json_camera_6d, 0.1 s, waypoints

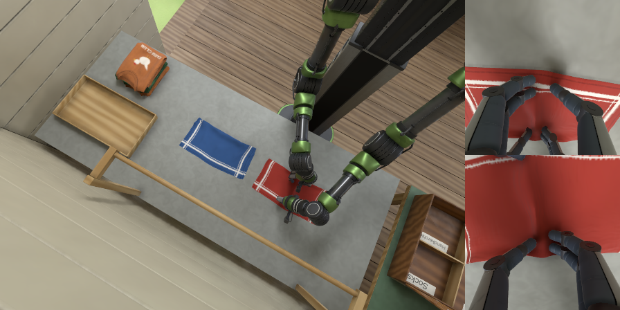R 317 127 1160, -7 29 95, -88 -48 8, 19, tips 0 -19 146, 12 18 147, -12 17 146. L 255 233 1130, -2 19 98, -88 -48 7, 22, tips 0 21 146, 12 -19 146, -12 -17 147. Base. Camera 1157, 5 -24 -97
{"right": {"position": [0.317, 0.127, 1.160], "rotation": [-0.478, 0.830, -0.287, -0.875, -0.478, 0.076], "gripper": 0.019, "thumb": [0.000, -0.019, 0.146], "index": [0.012, 0.018, 0.147], "middle": [-0.012, 0.017, 0.146]}, "left": {"position": [0.255, 0.233, 1.130], "rotation": [-0.482, 0.857, -0.182, -0.876, -0.477, 0.073], "gripper": 0.022, "thumb": [0.000, 0.021, 0.146], "index": [0.012, -0.019, 0.146], "middle": [-0.012, -0.017, 0.147]}, "base": [0.000, 0.000, 0.000]}

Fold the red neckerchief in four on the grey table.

{"right": {"position": [0.317, 0.126, 1.163], "rotation": [-0.479, 0.830, -0.286, -0.875, -0.478, 0.077], "gripper": 0.000, "thumb": [0.000, -0.011, 0.146], "index": [0.012, 0.011, 0.147], "middle": [-0.012, 0.012, 0.147]}, "left": {"position": [0.256, 0.233, 1.133], "rotation": [-0.483, 0.857, -0.181, -0.875, -0.478, 0.078], "gripper": 0.009, "thumb": [0.000, 0.013, 0.146], "index": [0.012, -0.014, 0.147], "middle": [-0.012, -0.010, 0.147]}, "base": [0.000, 0.001, 0.000]}
